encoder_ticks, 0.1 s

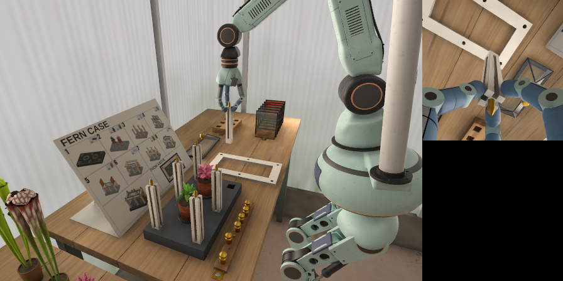R joints -6 5 114 -2 52 7, 393 40 232, 1 -1 -100, 100 0 1, 22, tips 0 -18 146, 17 9 146, -17 10 146. Torso joints 250. Base. Camera 99 879 504, 37 -83 -42, -92 -40 -2
1977,2110,3341,2025,2636,2132,22,0,-18,146,17,9,146,-17,10,146,250,0,0,2048

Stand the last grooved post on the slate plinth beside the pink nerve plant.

1894,2097,3359,2016,2634,2221,8,0,-15,144,10,7,143,-10,7,144,250,0,0,2048
